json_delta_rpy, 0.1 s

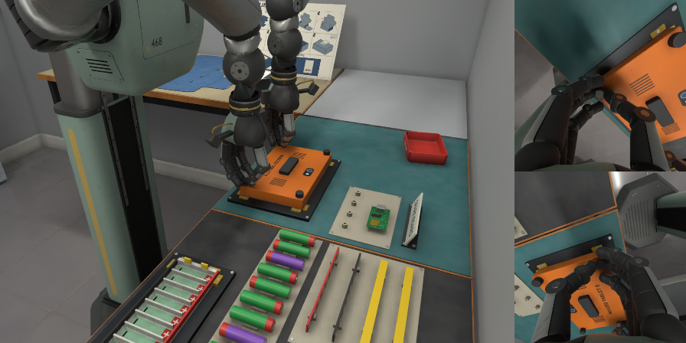R 357 -102 53, -2 2 -100, -97 24 2, 11, tips 0 -14 145, 23 3 145, 0 15 147, -23 4 145. L 358 96 53, -2 2 -100, 73 -69 -3, 11, tips 0 14 144, 23 -3 145, 0 -15 147, -23 0 145. Base. Camera 668 -722 467, -36 79 -50, 91 41 -1

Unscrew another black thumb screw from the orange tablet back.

{"right": {"position": {"x": 0.3, "y": 0.0, "z": 0.3}, "rotation": {"roll": -0.1, "pitch": -0.2, "yaw": 12.8}, "grip": 0.00}, "left": {"position": {"x": -0.1, "y": 0.1, "z": 0.4}, "rotation": {"roll": -0.1, "pitch": 0.1, "yaw": 12.9}, "grip": 0.00}}
